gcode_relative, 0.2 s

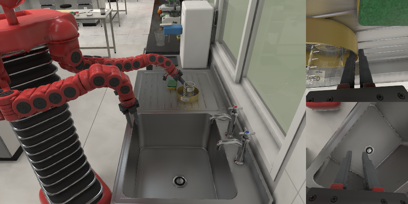R 506 260 1051, -1 14 -99, 15 98 14, 24. L 343 864 933, 48 46 -75, -68 73 1, 7. Camera 1174 -209 1732, -61 55 -57, 68 73 -3

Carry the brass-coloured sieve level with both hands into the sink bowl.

T1 G91 G1 X-26.9 Y37.5 Z-10.7 A1.8 B0.7 C-2.0 S23.6
T2 G91 G1 X-0.8 Y-19.4 Z0.0 A-0.3 B0.0 C-8.4 S0.0
